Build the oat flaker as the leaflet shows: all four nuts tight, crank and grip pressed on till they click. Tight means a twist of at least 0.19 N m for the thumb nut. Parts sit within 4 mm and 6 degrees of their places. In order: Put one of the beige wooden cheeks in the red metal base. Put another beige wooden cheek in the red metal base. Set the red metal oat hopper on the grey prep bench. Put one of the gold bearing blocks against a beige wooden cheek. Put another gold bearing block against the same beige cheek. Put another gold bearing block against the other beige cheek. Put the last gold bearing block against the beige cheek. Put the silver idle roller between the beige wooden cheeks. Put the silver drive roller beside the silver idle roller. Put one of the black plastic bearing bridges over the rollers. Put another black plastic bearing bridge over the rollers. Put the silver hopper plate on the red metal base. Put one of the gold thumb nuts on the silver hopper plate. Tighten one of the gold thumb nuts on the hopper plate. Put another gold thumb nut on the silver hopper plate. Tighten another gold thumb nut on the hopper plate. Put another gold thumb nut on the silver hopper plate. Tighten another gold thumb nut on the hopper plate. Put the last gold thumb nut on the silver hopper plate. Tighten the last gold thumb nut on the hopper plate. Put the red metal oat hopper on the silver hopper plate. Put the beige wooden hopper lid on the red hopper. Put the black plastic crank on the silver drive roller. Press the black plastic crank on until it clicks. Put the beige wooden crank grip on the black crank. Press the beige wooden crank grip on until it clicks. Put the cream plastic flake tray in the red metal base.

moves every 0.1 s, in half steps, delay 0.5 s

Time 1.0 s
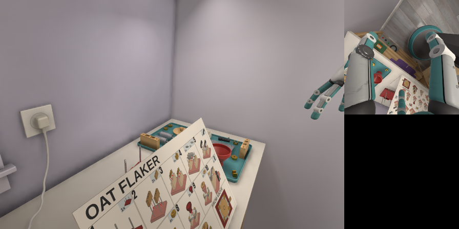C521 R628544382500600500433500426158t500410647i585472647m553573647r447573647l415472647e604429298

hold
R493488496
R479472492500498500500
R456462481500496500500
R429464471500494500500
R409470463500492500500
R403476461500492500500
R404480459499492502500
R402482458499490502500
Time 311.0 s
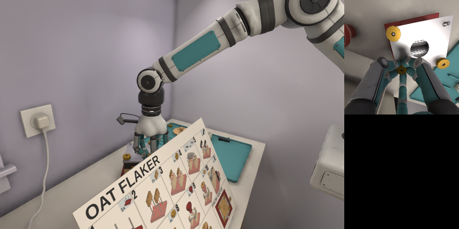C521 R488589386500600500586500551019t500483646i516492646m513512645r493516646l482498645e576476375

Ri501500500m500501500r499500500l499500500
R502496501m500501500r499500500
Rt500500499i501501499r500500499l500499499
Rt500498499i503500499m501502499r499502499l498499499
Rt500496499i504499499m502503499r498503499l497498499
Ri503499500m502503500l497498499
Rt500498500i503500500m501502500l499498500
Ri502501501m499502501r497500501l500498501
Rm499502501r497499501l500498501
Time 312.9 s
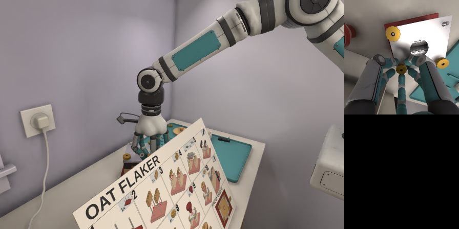C521 R488589387500600500584500554032t500476646i523492646m514520647r486520646l477493646e576476375

R504498501500420500500t500504500i495502500m497496500r503496500l505502500
R504498499500434500500t500504500i495501500m497495500r503496500l505502500
R502498501500462500500t500499500i495501500m497495500r503496500l505502500
R502498501500490500500t500503498i494501497m497495497r503496498l505502497
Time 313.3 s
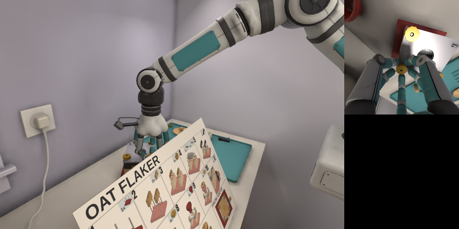C521 R487589387500600500544500590031t500477646i523492647m514519647r486519646l477493646e576476375

R504498501500514500500t500512494i484504490m491485490r510488491l516506490
R504498499500532500500t500520489i474508482m486478482r516480483l525510482
R502498499500544500500t500521487i471509479m483476479r517478480l527510480
R502496499500552500500t500520488i472509480r516478481l527508481
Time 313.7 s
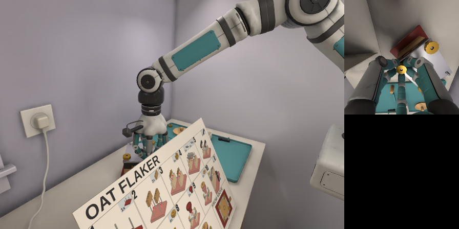C521 R488589387500600500491500600023t500480647i519495647m511516648r488515647l481494647e576476375

R502496501500550500500r514477482l527505482
R502496501500540500500i474512480m480479480r512476482l528502482
R502496501502524501500i475514481m478481480r510475482l528500482
Ri475516481r509475483l529498482
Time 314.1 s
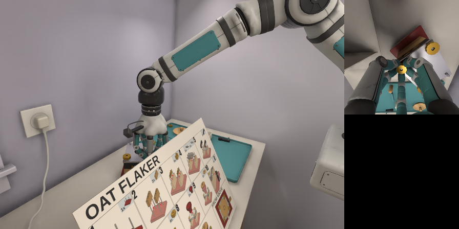C521 R488589387500600500505500600019t500481646i517494646m511513647r491514646l483496646e576476375

Ri476517481m477482481r508474483l529496482
Ri476518481m476483480r507474482l529495482
Rt500515492i480510487m484484487r509482488l523500487
R502494501t500505497i493505496m493495496r502493496l508499496
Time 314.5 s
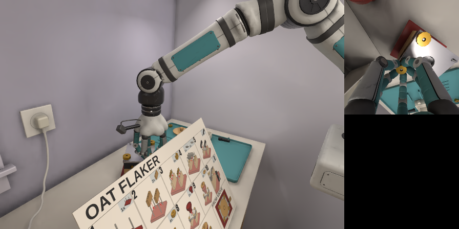C521 R488589387500600500536500593019t500481646i515490646m514510646r494516645l482499645e576476375

Rt500499500i500499500m501500500r500501500l500501500
Rm500501500r499500500l499500500
Ri501500500r499500500
Rt500500499m500501499r499500499l500499499
Rt500497499i503500499m501502499r498501499l498498499
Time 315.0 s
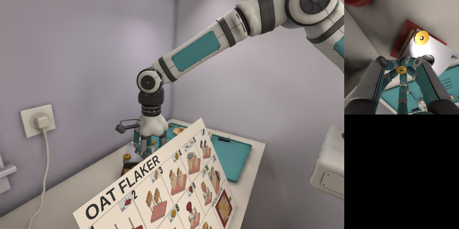C521 R488589387500600500537500593019t500481646i515490646m514511646r494516645l482499646e576476374

Rm501503499r498502499
Rm501502500
Rt500500501l499499500
Rt500500501i502502501m500504501r497501501l499497501
Ri503503501m499504501r496500502l499496501
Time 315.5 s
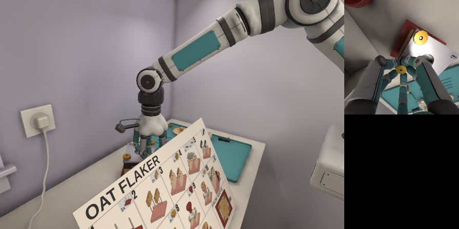C521 R487589387500600501538499593025t500478646i517489646m515512646r493518645l479499646e576476374

Rt500499500m499504500r496500501
Rr497500501l500497501
Rm499502500
R504494499t500498500i503500500m501503500r498501500l498498500
R504476501499498502500t500494500i506499500m503505500r496504500l495498499
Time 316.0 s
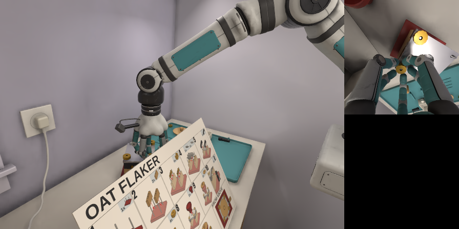C521 R487588387500600501538499593029t500477646i520490646m516516646r490520645l478496646e576476374

R504456509499492502500t500491500i509498500m505507500r494507500l491497500
R509454542502480501500t500490500i511497500m506509500r493509500l489497500
R513466577506468502500t500489500i511496500m507510500r493510500l489496500
R516484596508456500500r495507500
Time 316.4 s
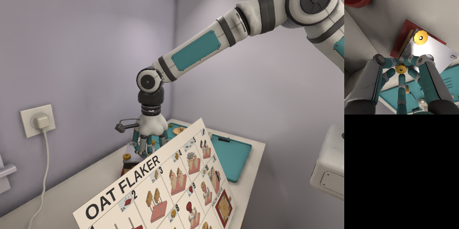C521 R488588387500600501538499593033t500476646i523492646m514519646r486520646l477493647e576476374

R518496603508448500500l495498500
R518506603509444498500
R516508603511440499500
R515510598513436500500
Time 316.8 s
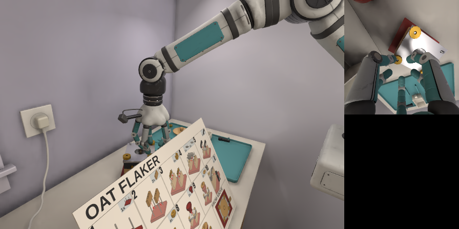C521 R489580395499600502525498597055t500464646i533489646m521528646r479528646l467489646e580472377

R516508594513436498500
R517510592514436496500
R515512590514436494500
R514512587514436494500
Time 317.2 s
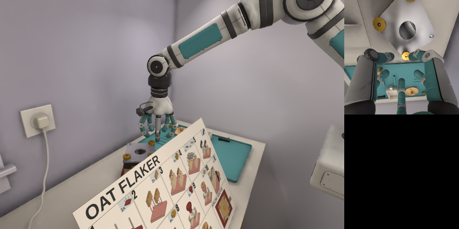C521 R492582420497600509478491597064t500460646i538487646m524533646r477532646l462487646e581473385

R515512586514436494500
R515512586515436492500
R515512586517438490500
R515514586518438489500
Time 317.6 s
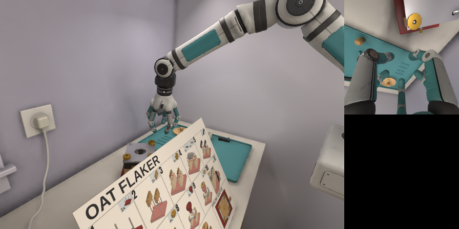C521 R495584438495599515440485579064t500460646i538487646m524533646r477532646l462487646e581476392

R514514587516438488500
R515516592517438486500
R514516594518438487500
R516520594519440485500
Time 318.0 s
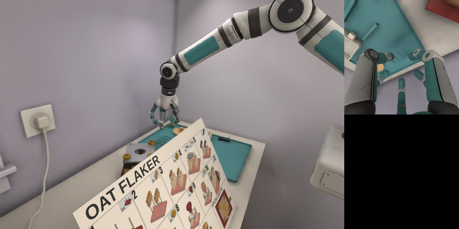C521 R497587457492597523410483541064t500460646i538487646m524533646r477532646l462487646e582479399

R515520598517442484500
R515524600517446484500
R513528600517450486500
R511536591515458486500
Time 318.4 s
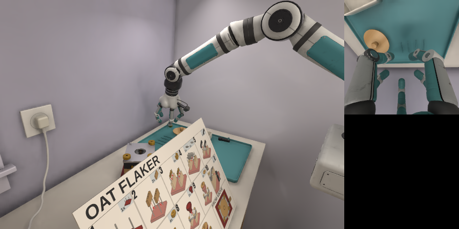C521 R499591477489595530401491494064t500460646i538487646m524533646r477532646l462487646e582485407

R506540579512466489500
R503540553508478494500
R500534529505490497500
R499518510
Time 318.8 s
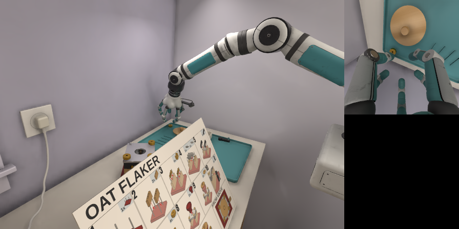C521 R502597498487592536411505455064t500460646i538487646m524533646r477532646l462487646e582495416

R499504502
hold
hold
hold
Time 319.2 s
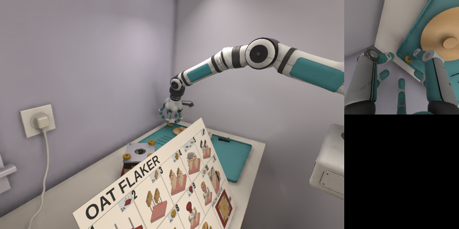C521 R502606511486591539421514440064t500460646i538487646m524533646r477532646l462487646e581508423

hold
R501510504499498502500
R500522508t500501500i499501500r501499500l501501500
R499526510t500504500i496502500m498497500r503496500l504502500
R500520508t500508500i493503500m496494500r505493500l507503500
R501508504t500510500i490503500m494492500r506491500l510503500
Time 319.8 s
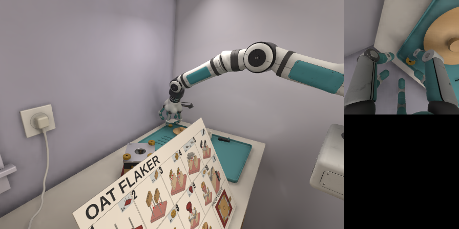C521 R502606511486591540421514440064t500460646i538487646m524533646r477532646l462487646e580509423

Rt500511500i489503500m494491500r507491500l511503500
Rt500504500i496501500m494492500r503496500l506502500
R502498499t500504500i502500500m502502500r503496500l504501500
R503498497t500501500i498503499m500498499r501498499l501500499
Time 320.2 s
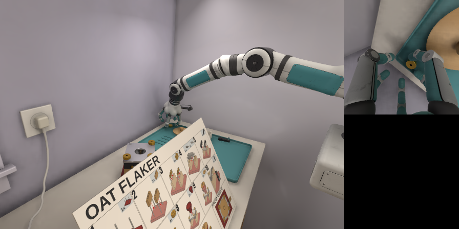C521 R501612513485591539421513440054t500465646i533489646m521529646r480528646l466489646e580515424

R504498495t500504499i492504497m497495497r503495498l505502498
R504496495i491504497
R506496495t500503499m497493498r503496499
Rr502498499
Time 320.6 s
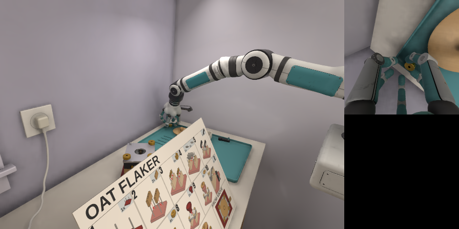C521 R501612513485591539421513440041t500472646i529489647m517525647r484522647l474492646e580515424

Rr501499499
hold
R502498499
hold
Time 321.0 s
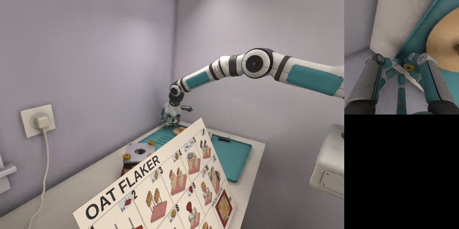C521 R502611512485591539421513440033t500476645i524489646m514525646r487517645l478493645e580514424

hold
R502498499
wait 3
R501474496500498500500
R499450489500494500500
R490434464497486497500
R479438436493478494500
